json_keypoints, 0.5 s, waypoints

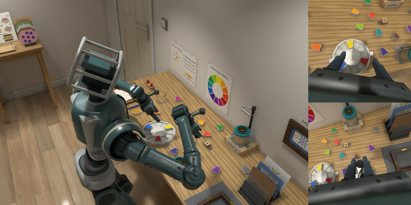R 444 -208 257, 50 -2 -86, -4 -100 0, 21. L 389 116 169, 46 -19 -87, -38 -92 0, 80. Base. Camera -235 -1057 1265, 37 71 -60, 87 -48 -4
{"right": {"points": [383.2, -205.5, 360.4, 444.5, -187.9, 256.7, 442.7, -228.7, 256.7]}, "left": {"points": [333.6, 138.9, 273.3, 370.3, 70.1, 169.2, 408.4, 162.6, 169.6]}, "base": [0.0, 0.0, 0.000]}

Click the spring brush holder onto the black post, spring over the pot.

{"right": {"points": [374.3, -203.5, 358.9, 434.5, -191.2, 254.8, 433.2, -220.0, 254.7]}, "left": {"points": [333.6, 138.7, 273.1, 370.3, 70.0, 169.1, 408.4, 162.4, 169.5]}, "base": [-0.1, 0.0, 0.000]}
